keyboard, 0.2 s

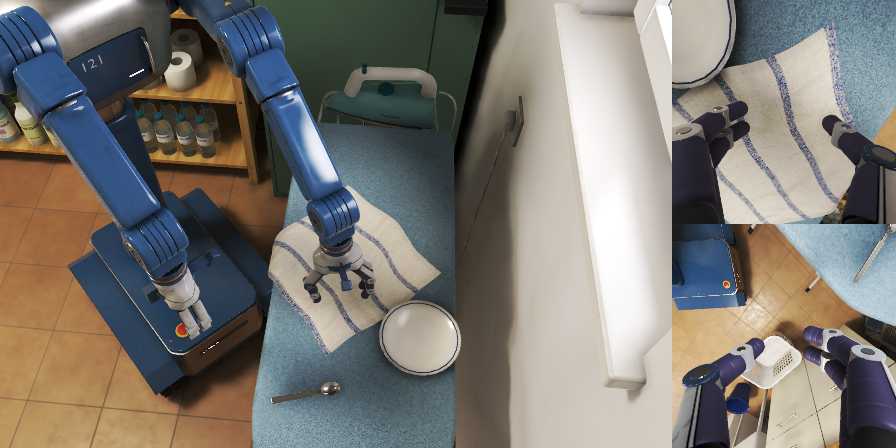R -258 1001 501, 0 100 0, 63 0 -77, 40, tips 0 -29 146, 12 28 146, -12 28 146. L 8 1130 613, 6 99 -12, -98 4 -18, 77, tips 0 50 146, 12 -45 146, -12 -45 147. Camera 2063, 0 82 57, 100 0 0

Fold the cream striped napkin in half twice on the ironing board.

L> a15 r10 w4 i1 e11 x11 index 0 3 0 middle 0 3 0
